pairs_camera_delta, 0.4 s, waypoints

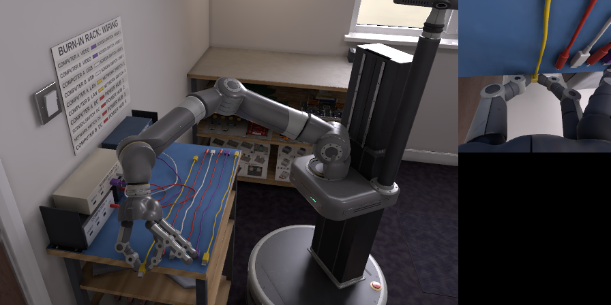R -221 285 946, 7 100 1, 99 -7 -14, 8, tips 0 -18 175, 30 126 156, 0 13 176, -30 126 156. Base. Camera 756, 3 -85 -52

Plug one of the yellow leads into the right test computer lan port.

position x=+1 y=-23 z=-9 rotation rx=+0.8 ry=+0.0 rz=+0.9 grip=-8 thumb thumb_x=+0 thumb_y=+34 thumb_z=-20 index index_x=+0 index_y=-1 index_z=+1 middle middle_x=+0 middle_y=-49 middle_z=-33 ring ring_x=+0 ring_y=+0 ring_z=+0 | base forward=+0 left=+0 turn_left=+0.0
